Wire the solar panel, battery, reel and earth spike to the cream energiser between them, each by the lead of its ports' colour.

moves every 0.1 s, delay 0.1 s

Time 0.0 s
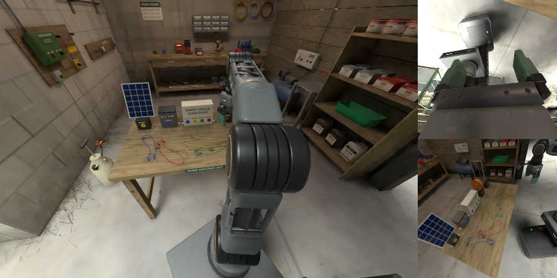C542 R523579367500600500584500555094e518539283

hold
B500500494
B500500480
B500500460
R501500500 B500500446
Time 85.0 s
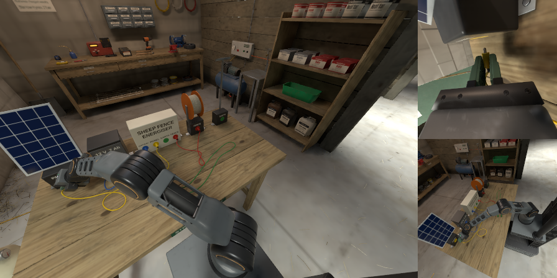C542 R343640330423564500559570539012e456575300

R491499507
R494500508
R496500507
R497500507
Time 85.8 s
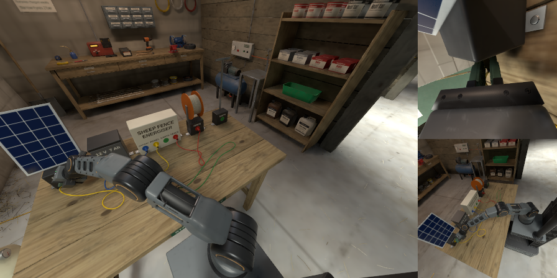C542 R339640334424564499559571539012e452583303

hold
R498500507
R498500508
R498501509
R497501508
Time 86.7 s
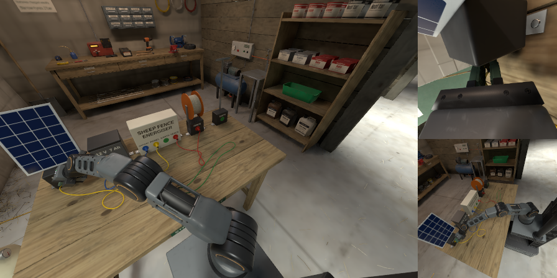C541 R338640335424565498559571539012e451585304

R497501511
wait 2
R499500507
R500500503
R501500501
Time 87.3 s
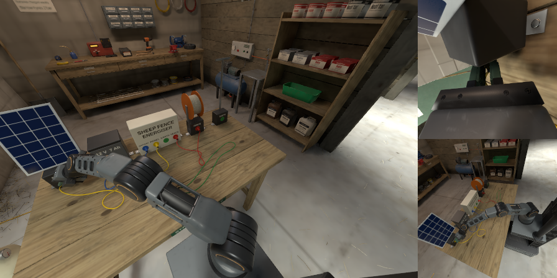C542 R338640334424565498559571539012e452585303

R501499500
hold
R501499501
R501499501
hold
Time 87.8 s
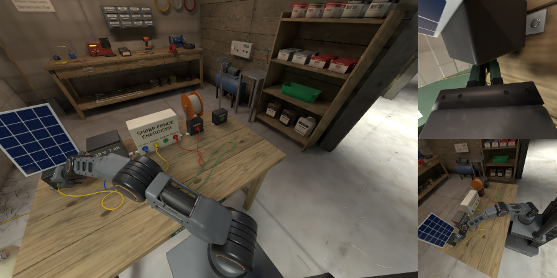C542 R338640333423564500559571539012e452583302

R501499500500500500512
R500499500
R500500501
hold
R501500501500500500508
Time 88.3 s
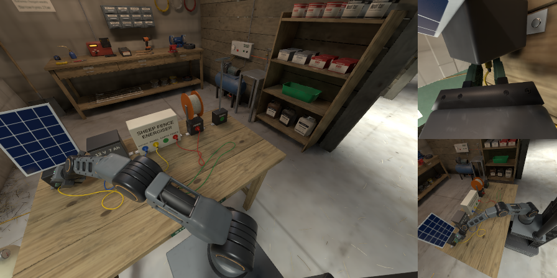C542 R338640333423564500559571539024e452584302

R505496501
R511491502
R518485501
R525481498
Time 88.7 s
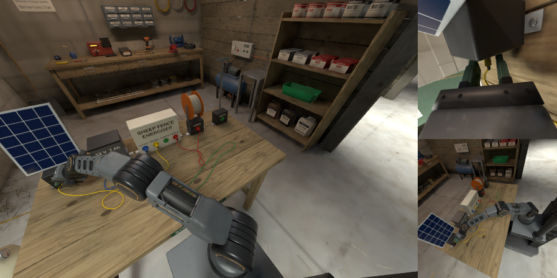C542 R340638334423564500559571539032e454581302

R529479494
R530480493
R523485494
R515490496
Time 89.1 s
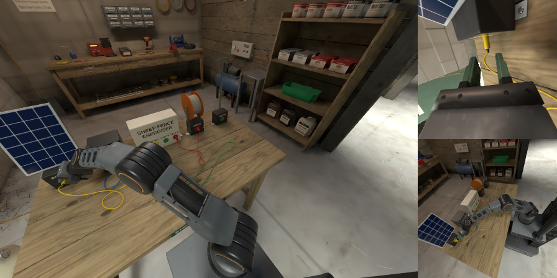C542 R352630332423564500559571539032e463567300

R507496498
hold
hold
hold
